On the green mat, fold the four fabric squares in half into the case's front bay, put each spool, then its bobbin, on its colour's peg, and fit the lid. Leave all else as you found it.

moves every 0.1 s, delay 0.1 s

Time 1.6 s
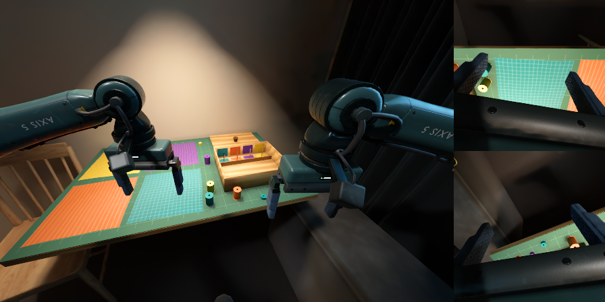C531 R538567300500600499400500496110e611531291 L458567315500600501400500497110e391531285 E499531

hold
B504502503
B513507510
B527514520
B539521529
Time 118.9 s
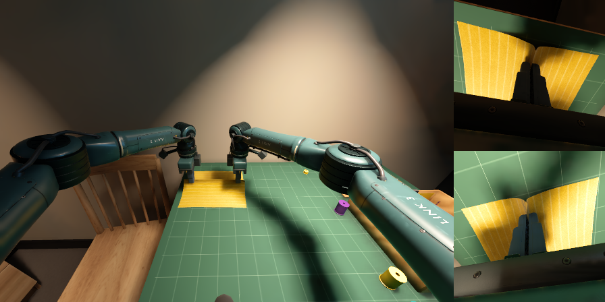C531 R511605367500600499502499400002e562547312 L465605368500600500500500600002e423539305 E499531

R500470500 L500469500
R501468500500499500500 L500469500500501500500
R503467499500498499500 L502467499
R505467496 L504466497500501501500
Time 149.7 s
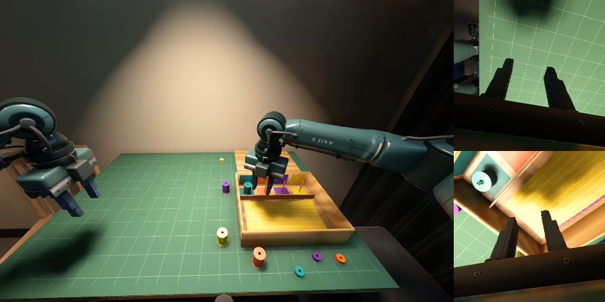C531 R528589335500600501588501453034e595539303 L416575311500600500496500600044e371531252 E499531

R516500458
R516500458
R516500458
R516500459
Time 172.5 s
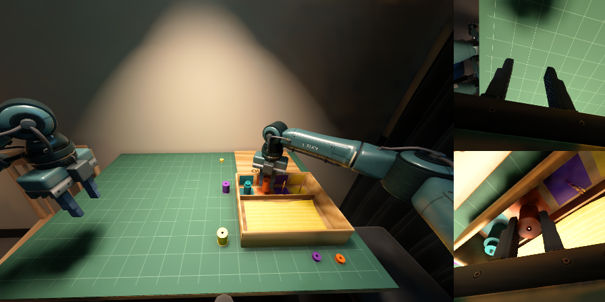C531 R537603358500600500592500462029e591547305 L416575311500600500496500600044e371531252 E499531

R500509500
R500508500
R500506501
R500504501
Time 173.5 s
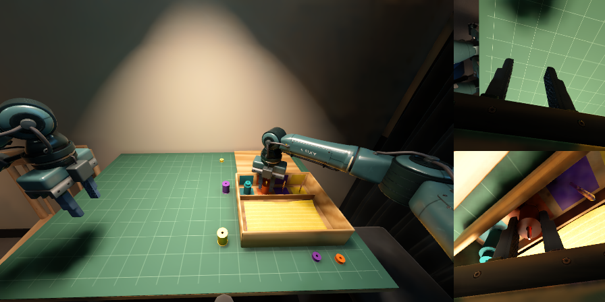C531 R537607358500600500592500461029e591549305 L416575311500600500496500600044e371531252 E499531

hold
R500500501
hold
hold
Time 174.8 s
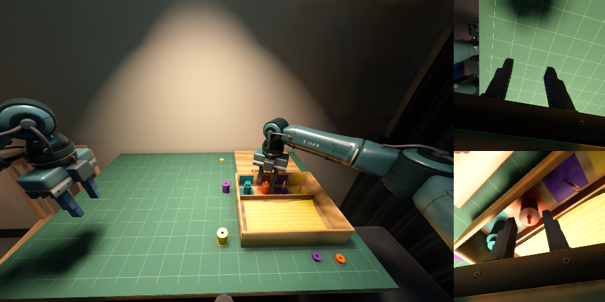C531 R537598358500600500592500461037e591546305 L416575311500600500496500600044e371531252 E499531

R503480496
R506483492
R509488487500501500496
R511493481500502500500
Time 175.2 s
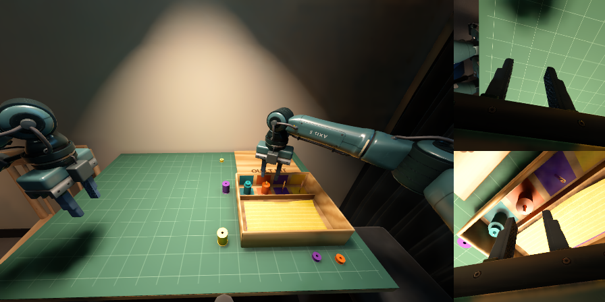C531 R539591356500600500592500461036e593541304 L416575311500600500496500600044e371531252 E499531

R515497476
R518499472500502500500
R520500469500503500500
R521500467500503500500
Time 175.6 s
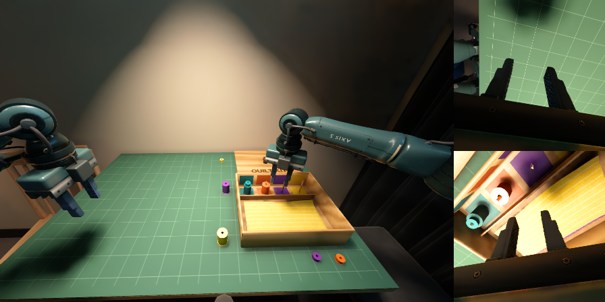C531 R546590346500600500591500458033e602540299 L416575311500600500496500600044e371531252 E499531

R522500465500503500500
R524500463499503500500
R524499462499503500500
R525499462499503499500
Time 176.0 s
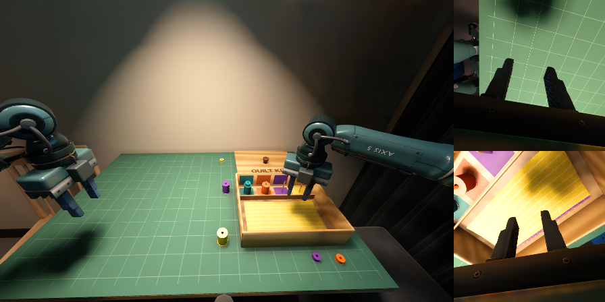C531 R555590331500600500589500454033e615541289 L416575311500600500496500600044e371531252 E499531

R524500462499503499500
R523500463499503500500
R522500465500503500500
R521500467500503500500
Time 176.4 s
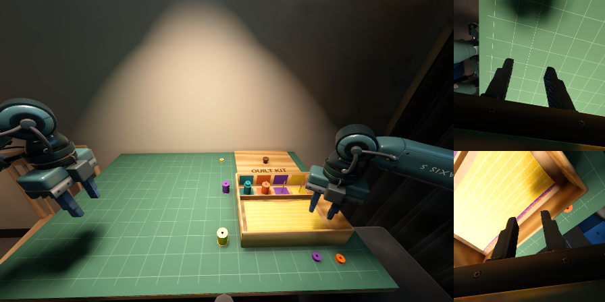C531 R567589314500600500586500450033e628542271 L416575311500600500496500600044e371532252 E499531

R519500471499503500500
R517500474499502500500
R514502478499502500500
R511505483
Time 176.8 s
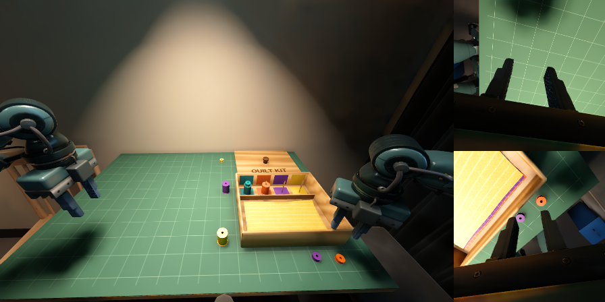C531 R573590304500600500585500447033e633542260 L416575311500600500496500600044e371531252 E499531

R507510489
R504516494
R501520498
R500523499
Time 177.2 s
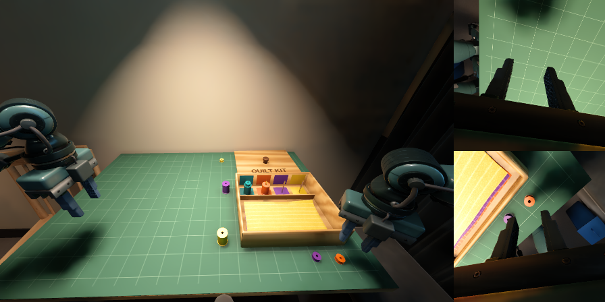C531 R576595300500600500584500446033e635543253 L416575311500600500496500600044e371531252 E499531

R500523500
R501522500
R501518500
R500514500
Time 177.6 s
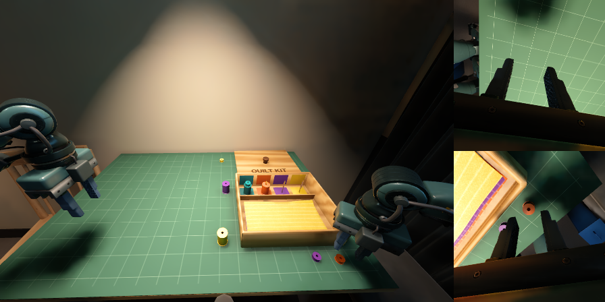C531 R576605300500600499584500446033e635546253 L416575311500600500496500600044e371531252 E499531

R500508500
hold
R500500500
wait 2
R500501500
R500503500
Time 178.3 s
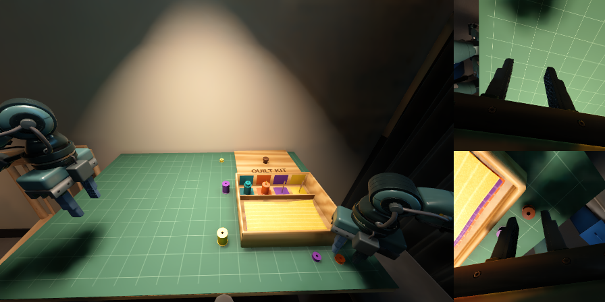C531 R576607300500600500584500446033e635546253 L416575311500600500496500600044e371531252 E499531

R500506500
R500508501
R499510501
R499510500
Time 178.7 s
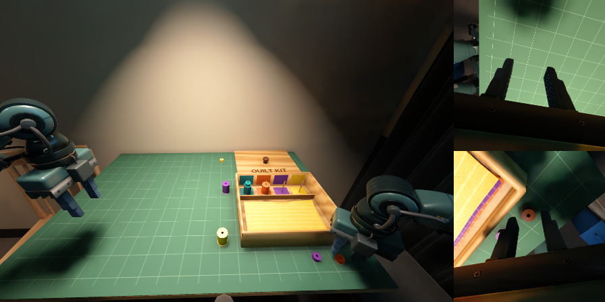C531 R576609300500600500584500446033e635546253 L416575311500600500496500600044e371531252 E499531

R500510500
R500509500
R500507500
R500504500
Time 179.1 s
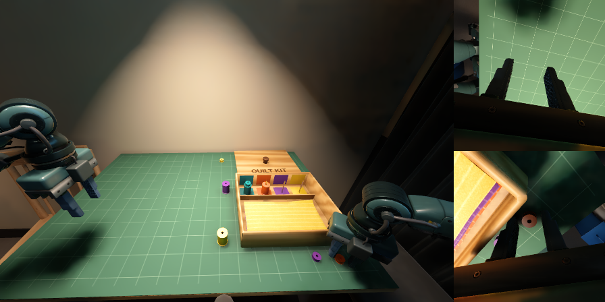C531 R576613300500600499584500446033e634547254 L416575311500600500496500600044e371531252 E499531

R500502500
hold
hold
R500500500500500500497
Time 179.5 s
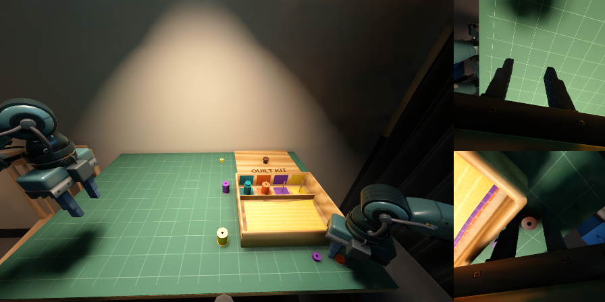C531 R576614300500600500584500446033e634548254 L416575311500600500496500600044e371531252 E499531

hold
R500500500500500499497
hold
R500500500500500500497
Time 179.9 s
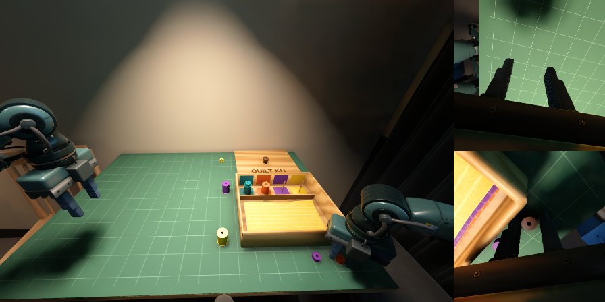C531 R576614300500600500584500446027e634548254 L416575311500600500496500600044e371531252 E499531

hold
R500500500500500500497
hold
R500500500500500500497
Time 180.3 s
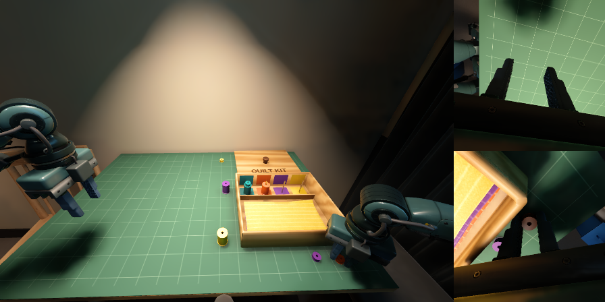C531 R576614300500600500584500446021e634548255 L416575311500600500496500600044e371531252 E499531

hold
R500500500500500500497
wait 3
R500497500
R500493500
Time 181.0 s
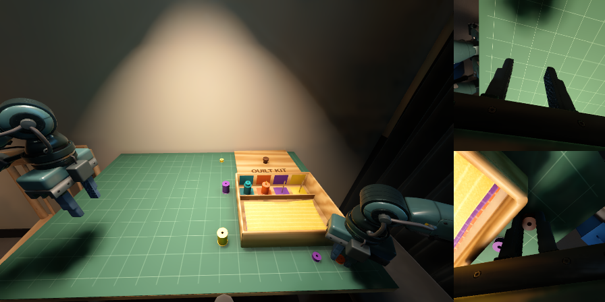C531 R576614300500600500584500446019e634548255 L416575311500600500496500600044e371531252 E499531

R500487500
R500483500
R500479500
R500477500500500500497
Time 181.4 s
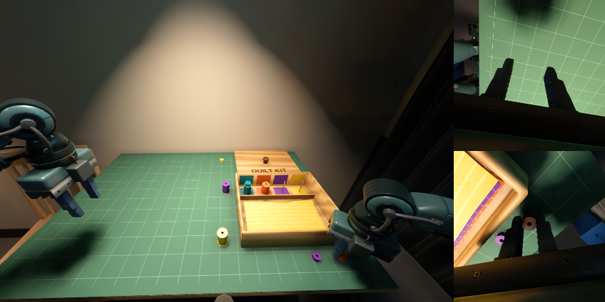C531 R576608300500600500584500446019e635546254 L416575311500600500496500600044e371531252 E499531

R500475500
R500474501e500492500 Le500501500
R500475500
R499477501
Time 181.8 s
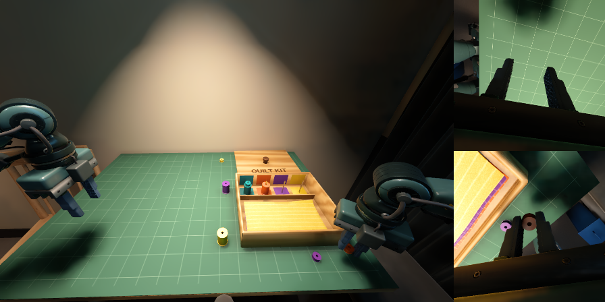C531 R576598300500600500584500446019e635543253 L416575311500600500496500600044e371532252 E499531

R497481504
R495485509
R491491514
R488496518
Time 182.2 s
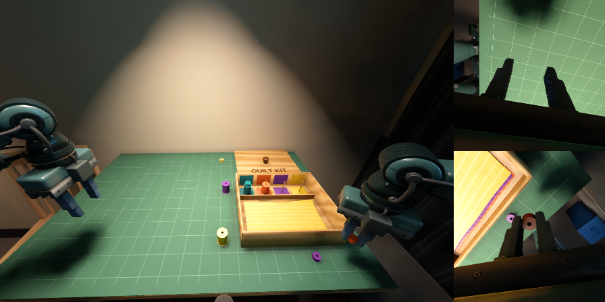C531 R574590302500600500584500446019e633542258 L416575311500600500496500600044e371532252 E499531

R485499523500499500500
R483500527
R481500531
R479501534500499500500e483497534
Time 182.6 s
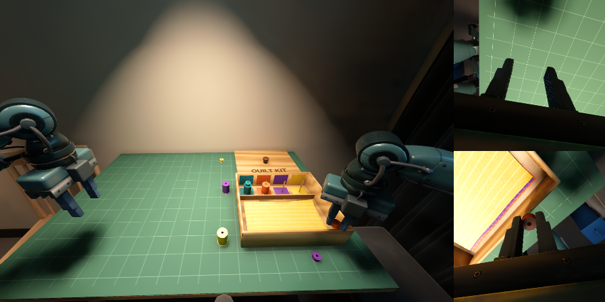C531 R569590311500600499585499447019e630542268 L416575311500600500496500600044e371532252 E499531

R477501536501498501500e478494535
R476500537501498500500e477497534
R476500537500498500500e475500533
R476501538500498500500e471499533
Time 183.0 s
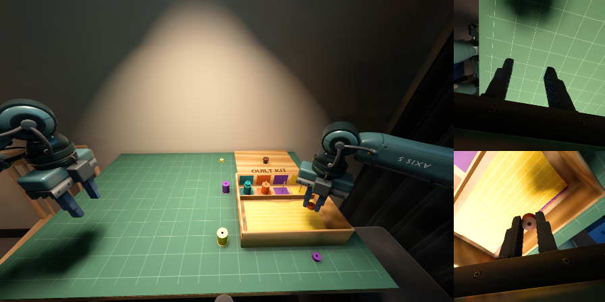C531 R559590325500600500586500449019e621541282 L416575311500600500496500600044e371532252 E499531

R477501538 Le501497500
R477500537501499500500
R478500534501498501500
R479501532
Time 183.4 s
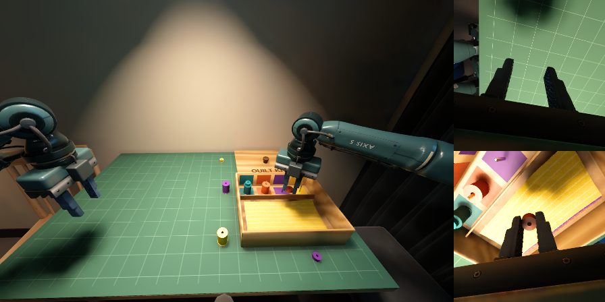C531 R548590342500600499587499451019e605540297 L416575311500600500496500600044e371531252 E499531

R481502530500499500500
R483504527
R487507522501499500500
R490508517501499500500
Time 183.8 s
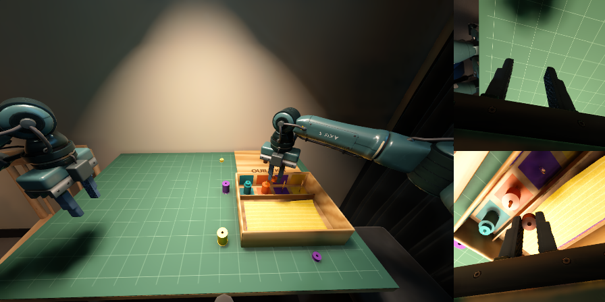C531 R540591354500600499588499452019e594541304 L416575311500600500496500600044e371531252 E499531

R493509511
R496509506
R499507503
R500504501
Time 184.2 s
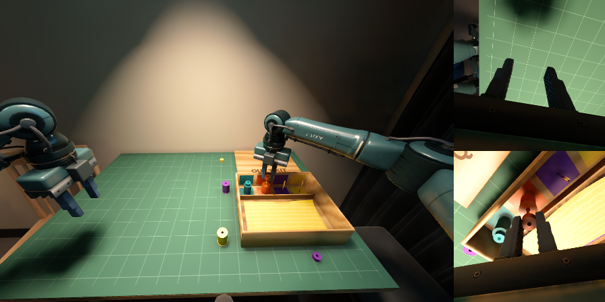C531 R538594358500600499588499453019e591542305 L416575311500600500496500600044e371531252 E499531

R500502500
hold
hold
R500500500
hold
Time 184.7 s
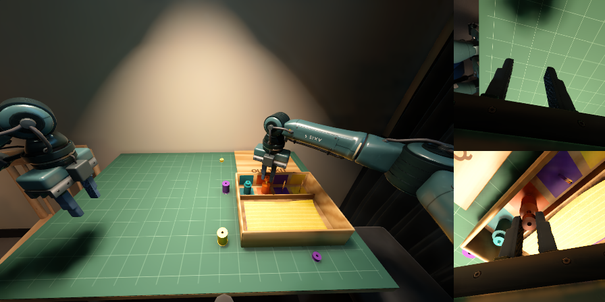C531 R537595358500600500588500453019e591542305 L416575311500600500496500600044e371531252 E499531

hold
R500501500
R499502500
R499504500
R500504500
R500505500
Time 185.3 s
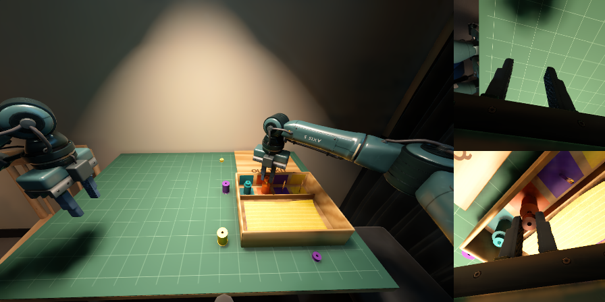C531 R537596358500600500588500453019e591543305 L416575311500600500496500600044e371531252 E499531

R500505500
R500505500
R500505500
R500506500
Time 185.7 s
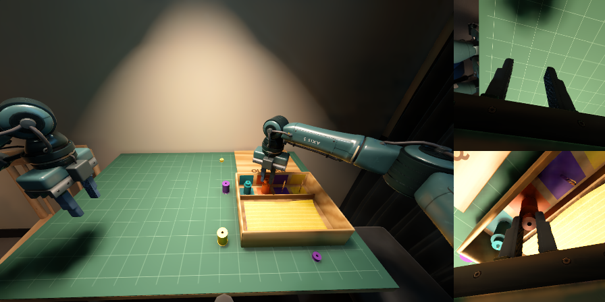C531 R537598358500600500588500453019e591544305 L416575311500600500496500600044e371531252 E499531

R500506500
R500506500
R500505500
hold
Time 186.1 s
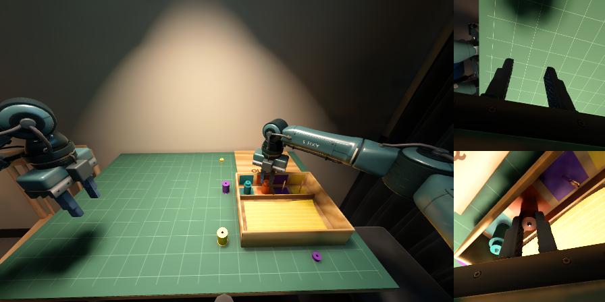C531 R537601358500600500588500453019e591545305 L416575311500600500496500600044e371531252 E499531

R500501500
hold
hold
R500500500500500500511
hold
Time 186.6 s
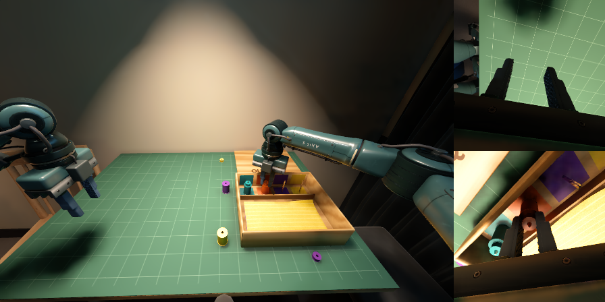C531 R537601358500600500588500453024e591545305 L416575311500600500496500600044e371531252 E499531

hold
hold
R500499500
R500496500
R500491500
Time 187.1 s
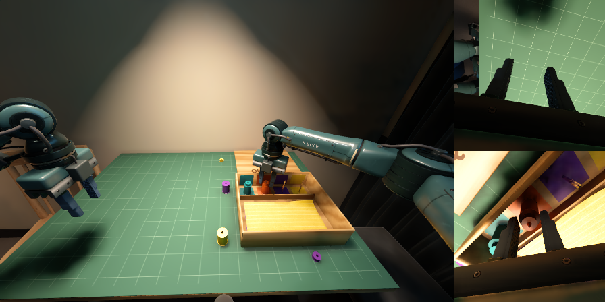C531 R537601358500600500588500453030e591545305 L416575311500600500496500600044e371531252 E499531

R500487500
R500484500
R499482500
R495482500500502500500
